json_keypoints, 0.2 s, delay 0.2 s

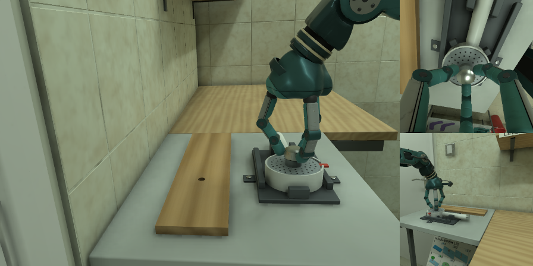R 384 50 869, 0 0 -100, -100 1 0, 29, tips 0 -23 152, 19 11 153, -21 12 153. Base. Camera 358 556 1064, 34 -89 -31, -94 -35 -4
{"arm": {"points": [384.1, 49.7, 989.1, 408.6, 49.7, 869.1, 359.1, 50.3, 869.2], "thumb": [0.0, -23.3, 152.4], "index": [19.1, 11.0, 152.8], "middle": [-20.6, 11.9, 152.8]}, "base": [0.0, 0.0, 0.000]}

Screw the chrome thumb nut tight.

{"arm": {"points": [383.8, 49.5, 988.0, 394.5, 39.1, 867.9, 372.5, 61.4, 868.1], "thumb": [0.0, -12.6, 147.5], "index": [7.2, 3.5, 145.8], "middle": [-8.3, 4.6, 146.2]}}
